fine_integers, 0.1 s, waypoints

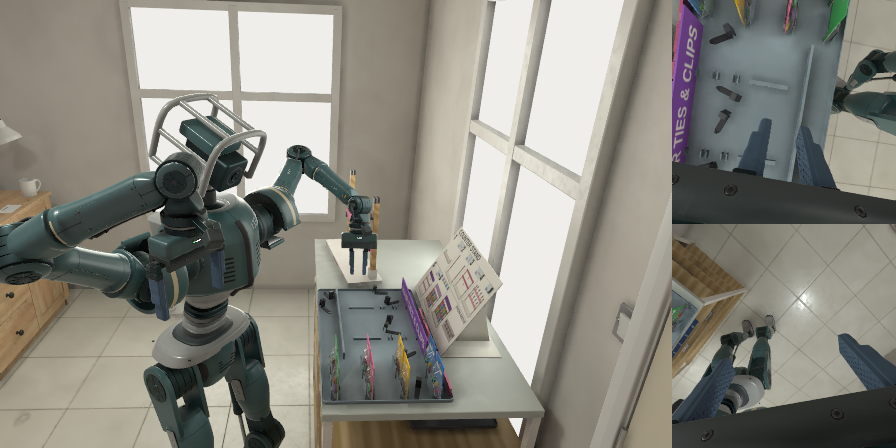R 333 -338 509, 1 0 -100, 0 -100 0, 110. L 262 389 215, 18 -28 -94, -85 -53 -1, 28. Base. Camera 886 -804 933, -47 79 -38, 85 52 3
33260,-33786,50924,31392,23,117,11000,26181,38876,21514,25778,-14348,4432,2756,0,0,0

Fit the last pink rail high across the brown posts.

33329,-33742,50911,31426,11,4,11000,32137,39399,19153,26252,-14366,3393,2356,68,-15,-8
